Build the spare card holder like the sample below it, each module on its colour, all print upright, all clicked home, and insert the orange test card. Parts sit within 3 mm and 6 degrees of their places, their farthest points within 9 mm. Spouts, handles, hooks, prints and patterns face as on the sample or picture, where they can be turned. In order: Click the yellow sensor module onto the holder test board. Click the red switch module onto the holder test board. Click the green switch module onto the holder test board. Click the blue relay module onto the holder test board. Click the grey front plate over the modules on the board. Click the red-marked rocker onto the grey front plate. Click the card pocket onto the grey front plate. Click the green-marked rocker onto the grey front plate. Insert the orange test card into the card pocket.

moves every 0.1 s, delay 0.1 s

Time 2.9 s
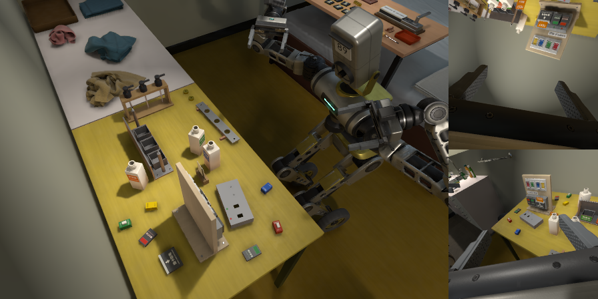C552 R537652484475529408404503527110e545698570 L583651384406534502503515401110e671684349

hold
R500498500 L500498500
R500492500e500492500 L500492500e500492500
R500484500e500484500 L500484500e500484500
R500477500e499478499 L500477500e501477501
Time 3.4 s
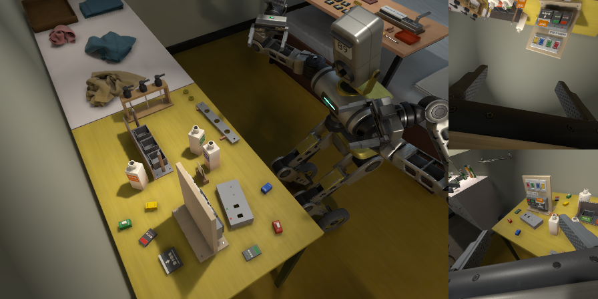C552 R537648484475529408404503526110e545695569 L583647384406534502504515401110e672680349

R500474500e497476497 L500474500e503474503
R500477500e498478498 L500477500e502477502
R500481500e500481500 L500481500e501481500
R500481500e501481501 L500481500e499481499
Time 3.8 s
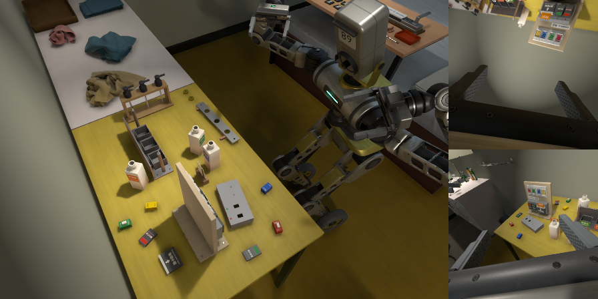C552 R537638484476529408404503526110e544685568 L583637384406534502504515401110e673670350

R500479500e500479500 L500479500e499480499
R500480500e501480501 L500480500e499480499
R500482500e502481502 L500482500e498482498
R500487500e504485504 L500487500e496487496
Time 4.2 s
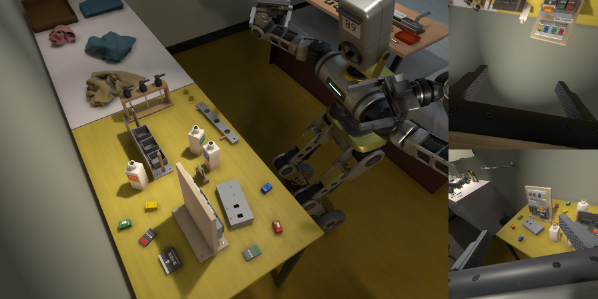C552 R537629484475529408404503527110e544676569 L583628384406534502503515401110e672661349

R500494500e503492503 L500494500e496494497
Le498499499
R500500500
hold
